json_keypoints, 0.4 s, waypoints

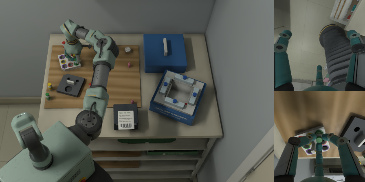R 520 -533 898, 0 0 -100, -22 98 0, 18, tips 0 -18 147, 14 8 147, -15 8 147. L 450 56 1085, 0 0 -100, 0 -100 0, 142, tips 0 82 147, 71 -41 147, -71 -41 147. Base. Camera -449 110 2362, 34 -42 -84, -74 -67 4
{"right": {"points": [520.1, -532.0, 1017.5, 524.5, -551.2, 897.6, 516.3, -513.9, 897.4], "thumb": [0.0, -17.5, 146.8], "index": [14.1, 8.0, 146.9], "middle": [-15.4, 8.4, 146.6]}, "left": {"points": [449.9, 55.3, 1205.2, 449.6, -25.5, 1085.0, 449.5, 136.6, 1085.3], "thumb": [0.0, 82.0, 146.6], "index": [71.1, -41.1, 146.5], "middle": [-71.1, -41.1, 146.5]}, "base": [0.0, 0.0, 0.000]}

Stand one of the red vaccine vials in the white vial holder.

{"right": {"points": [456.5, -512.2, 1041.7, 462.5, -534.1, 921.8, 451.7, -490.8, 921.6], "thumb": [0.0, -20.9, 146.9], "index": [18.1, 10.0, 147.0], "middle": [-17.0, 9.6, 146.7]}, "left": {"points": [449.3, 55.7, 1205.4, 449.2, -25.3, 1085.3, 449.1, 136.8, 1085.5]}}
